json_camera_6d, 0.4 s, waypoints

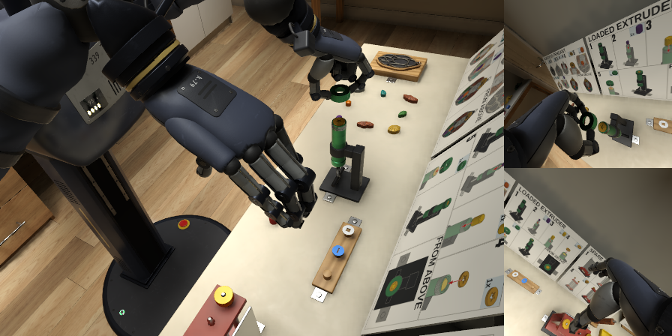R 0 14 398, 15 68 72, 88 24 -41, 96, tips 15 -12 123, 21 106 124, 4 106 125, -13 107 122, -28 104 102. L 156 -128 693, 14 68 72, -96 26 -5, 19, tips 17 -23 107, 17 -69 108, 7 -45 63, -10 -43 55, -22 -42 50. Camera 1489, -15 -68 -72
{"right": {"position": [0.000, 0.014, 0.398], "rotation": [0.447, -0.694, 0.564, 0.882, 0.238, -0.406], "gripper": 0.096, "thumb": [0.015, -0.012, 0.123], "index": [0.021, 0.106, 0.124], "middle": [0.004, 0.106, 0.125], "ring": [-0.013, 0.107, 0.122], "little": [-0.028, 0.104, 0.102]}, "left": {"position": [0.156, -0.128, 0.693], "rotation": [0.222, 0.684, -0.695, -0.965, 0.258, -0.054], "gripper": 0.019, "thumb": [0.017, -0.023, 0.107], "index": [0.017, -0.069, 0.108], "middle": [0.007, -0.045, 0.063], "ring": [-0.010, -0.043, 0.055], "little": [-0.022, -0.042, 0.050]}}

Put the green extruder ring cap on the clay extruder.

{"right": {"position": [0.000, 0.014, 0.397], "rotation": [0.447, -0.694, 0.564, 0.882, 0.238, -0.406], "gripper": 0.096, "thumb": [0.015, -0.012, 0.123], "index": [0.021, 0.106, 0.124], "middle": [0.004, 0.106, 0.125], "ring": [-0.013, 0.107, 0.122], "little": [-0.028, 0.104, 0.102]}, "left": {"position": [0.159, -0.119, 0.702], "rotation": [0.219, 0.685, -0.694, -0.965, 0.257, -0.051], "gripper": 0.003, "thumb": [0.018, -0.035, 0.103], "index": [0.019, -0.057, 0.103], "middle": [0.007, -0.045, 0.063], "ring": [-0.010, -0.044, 0.055], "little": [-0.021, -0.041, 0.051]}}
